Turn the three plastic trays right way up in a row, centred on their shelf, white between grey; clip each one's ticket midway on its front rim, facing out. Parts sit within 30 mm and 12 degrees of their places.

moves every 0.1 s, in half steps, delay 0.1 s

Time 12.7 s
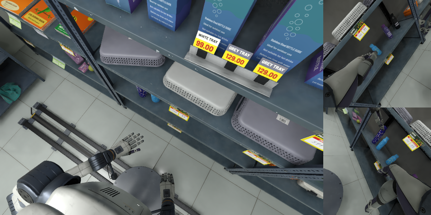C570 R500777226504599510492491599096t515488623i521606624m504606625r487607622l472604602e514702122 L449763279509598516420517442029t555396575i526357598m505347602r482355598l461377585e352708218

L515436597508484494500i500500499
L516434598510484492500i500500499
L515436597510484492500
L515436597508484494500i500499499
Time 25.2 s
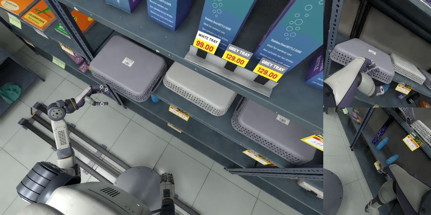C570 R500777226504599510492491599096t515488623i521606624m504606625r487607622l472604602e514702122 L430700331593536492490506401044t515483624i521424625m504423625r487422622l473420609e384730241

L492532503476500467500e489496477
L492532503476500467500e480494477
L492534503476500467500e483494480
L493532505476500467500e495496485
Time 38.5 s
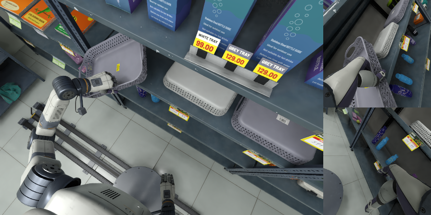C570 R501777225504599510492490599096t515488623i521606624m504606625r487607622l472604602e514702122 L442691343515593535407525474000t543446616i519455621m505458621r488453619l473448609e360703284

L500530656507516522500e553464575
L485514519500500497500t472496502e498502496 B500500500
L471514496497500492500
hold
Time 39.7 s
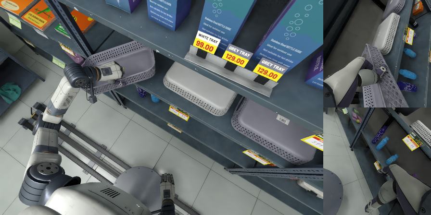C570 R500777226504599510492491599096t515488623i521606624m504606625r487607622l472604602e514702122 L447690353506593536405517473000t553438609i519464617m505458621r488453619l473448609e367698295

L501502499
L500500497
L501500499
L500500500
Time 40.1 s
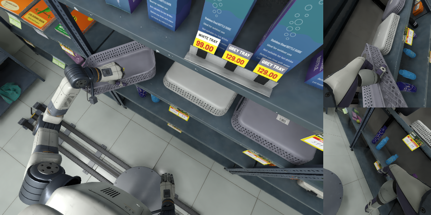C570 R500777226504599510492491599096t515488623i521606624m504606625r487607622l472604602e514702121 L447691352506593536405517473000t553438609i519464617m505458621r488453619l473448609e367698294

L501500499
L504494498
L511490497
L519486493
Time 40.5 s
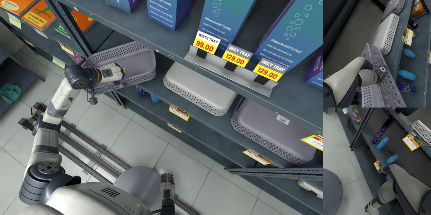C570 R500777226504599510492491599096t515488623i521606624m504606625r487607622l472604602e514702121 L447691352506593536405517473000t552438609i519464617m505458621r488453619l473448609e367698294

L525484490
L529482486t478491497i500499501
L525480487
L522484488
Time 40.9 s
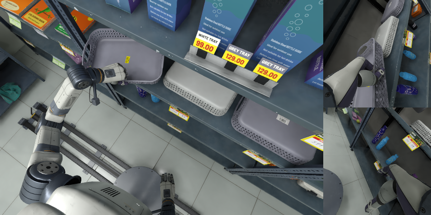C570 R500777226504599509492491599096t515488623i521606624m504606625r487607622l472604602e514702121 L452688350507593537405517475000t541440614i520462619m505458621r488453619l473448609e371697298

L515488492
L508494494
hold
hold
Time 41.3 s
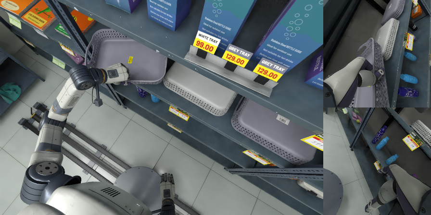C570 R501777226504599510492491599096t515488623i521606624m504606625r487607622l472604602e514702121 L455686348507592537404517476000t541440614i520462619m505458621r488453619l473448609e372697299

L500498500
hold
L502500504503502500500
L505502512503506503500
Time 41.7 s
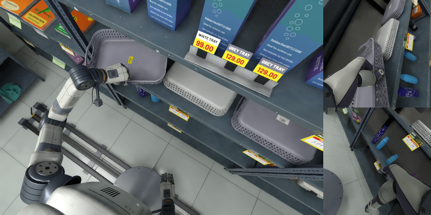C570 R501777226504599510492491599096t515488623i521606624m504606625r487607622l472604602e514702121 L455686348507592538404517476000t541440614i520462619m505458621r488453619l473448609e372697299

L510506522502510504500
L512508532502516507500
L513510536502518507500
L513510539503518508500
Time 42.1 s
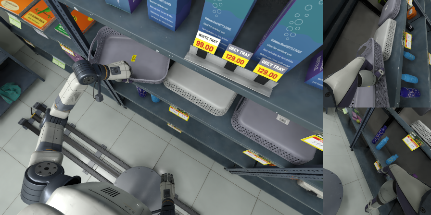C570 R501777226504599510492491599096t515488623i521606624m504606625r487607622l472604602e514702121 L457688353507593537402513484000t541440614i520462619m505458621r488453619l473448609e374696301

L513510539503518508500
L515510540502518507500
L514508545502518507500
L508508553502518504500
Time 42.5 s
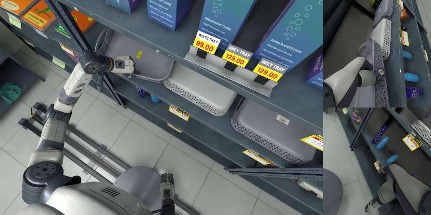C570 R501777226504599510492491599096t515488623i521606624m504606625r487607622l472604602e514702121 L460690362506593536400508496000t541440614i520462619m505458621r488453619l473448609e379693305

L506504562503520503500
L504504568503520500500
L502504569503520500500
L502504569501520499500
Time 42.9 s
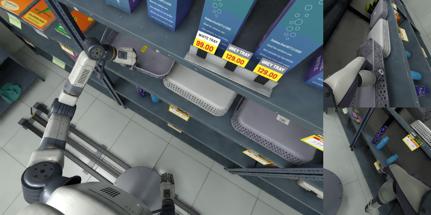C570 R500777226504599510492491599096t515488623i521606624m504606625r487607622l472604602e514702121 L461692374509593535401506510000t541440614i520462619m505458621r488453619l473448609e386689311

L502502561503518500500
L502502548503514500500
L501500528
hold
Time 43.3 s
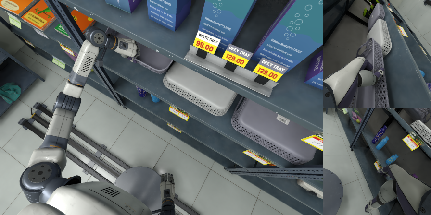C570 R501777226504599509492491599096t515488623i521606624m504606625r487607622l472604602e514702121 L462693386513593533402506521000t541440614i520462619m505458621r488453619l473448609e393683316

L499498501
hold
hold
L485500511501502499500
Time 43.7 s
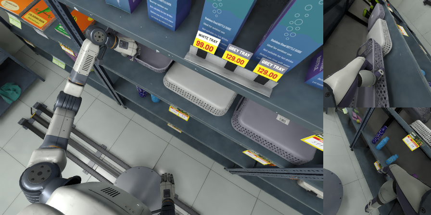C570 R500777226504599510492491599096t515488623i521606624m504606625r487607622l472604602e514702121 L462693386513593534402506521000t541440614i520462619m505458621r488453619l473448609e394682316

L470502521
L448504537501502499500
L439512544503504500500
L438532541
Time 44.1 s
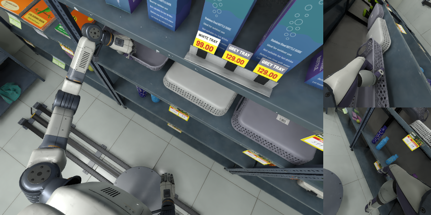C570 R501777226504599510492491599096t515488623i521606624m504606625r487607622l472604602e514702121 L455694392513593533403506523000t541440614i520462619m505458621r488453619l473448609e394680317

L449552532
L466570520
L481574509
L493568502
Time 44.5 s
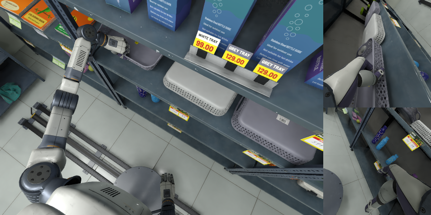C570 R500777226504599510492491599096t515488623i521606624m504606625r487607622l472604602e514702121 L446705398514593534403505524000t541440614i520462619m505458621r488453619l473448609e392680317

L499556499
L501538499
L500524500
L500510500
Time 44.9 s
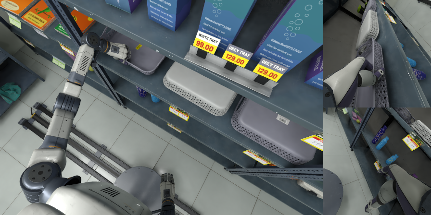C570 R501777226504599510492491599096t515488623i521606624m504606625r487607622l472604602e514702121 L445717398513593534403505524000t541440614i520462619m505458621r488453619l473448609e393684315

hold
hold
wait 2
L494502497500502500500t483493498r500499501
L490504496t481503503i501491503m499491503r499492502l498493501
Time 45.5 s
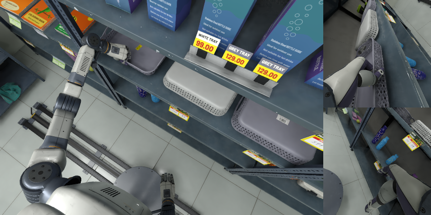C570 R501777226504599510492491599096t515488623i521606624m504606625r487607622l472604602e514702121 L445717398513593534403505524000t541439614i520462619m505458621r488453619l473448609e393684315

L490502496t478526510i501476507m499476505r499478503l498482502
Lt478541511i501464507m499465504r500475502l500473500
Lt481541510i501463504m500474501r500476500l501478499
Lt486537502i501474499m500485499l501488499
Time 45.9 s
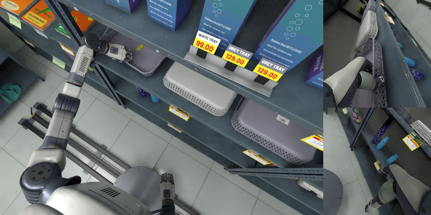C570 R500777226504599510492491599096t515488623i521606624m504606625r487607622l472604602e514702121 L444717397514593533403506525019t526466623i520435626m504430626r488430622l471427610e392685315

Lt484526498i501483498m500495500l501495499
Lt490512498i500494499
Lt498498500i500502501
Lt502491501i500506501l500499500
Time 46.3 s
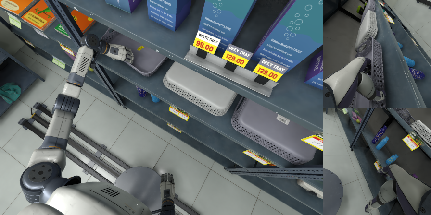C570 R500777226504599510492491599096t515488623i521606624m504606625r487607622l472604602e514702121 L444718397514593533403505525062t511495623i521415624m504421626r487420622l473419609e392685314

Lt503489501i500507501m500503499
Lt503478498i500513499m500506498
Lt502473495i500516498m500507498
Lt501482497i500510499m500503500
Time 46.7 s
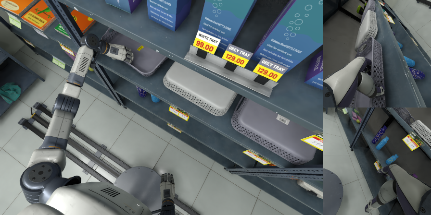C570 R501777226504599510492491599096t515488623i521606624m504606625r487607622l472604602e514702121 L444718397514593533403505525040t516480624i521425625m504425624r487420622l473418609e392685314

Lt499493499i500501501m500499501
L500502500t498503501i500495501m500497501
Lt498507502i500494501m500496501
Lt498508501i500495500
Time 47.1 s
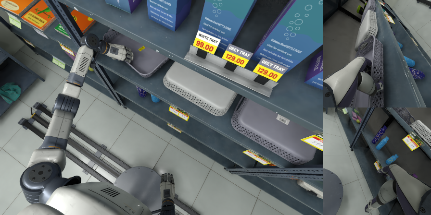C570 R501777226504599510492491599096t515488623i521606624m504606625r487607622l472604602e514702121 L444718397514593533403505525030t517472623i520428625m504425625r487420622l473418609e392685314

Lt498508501
Lt499506500i500497500m500498500
Lt499508501i501496501m500498500
Li501496501
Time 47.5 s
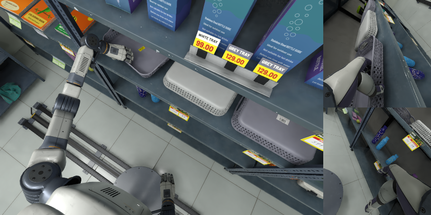C570 R501777226504599510492491599096t515488623i521606624m504606625r487607622l472604602e514702121 L444718397514593533403505525043t515481624i520423625m504422625r487420622l473418609e392685314

Lt500502500i500501500m500502500r500502500l500503500
L500500500501496499500t500499500m500502500
L501500501503488497500
L501502501503480497500
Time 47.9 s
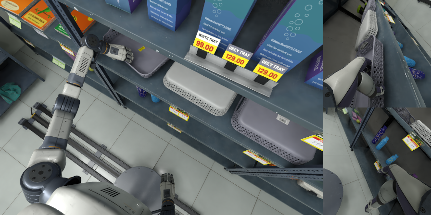C570 R501777226504599510492491599096t515488623i521606624m504606625r487607622l472604602e514702121 L444718397514593534403506523046t515484624i521423625m504423625r487422622l473420609e391685314

L501502501503474494500
L501502501504468493500
L501502501505466491500
L503504500505466494500
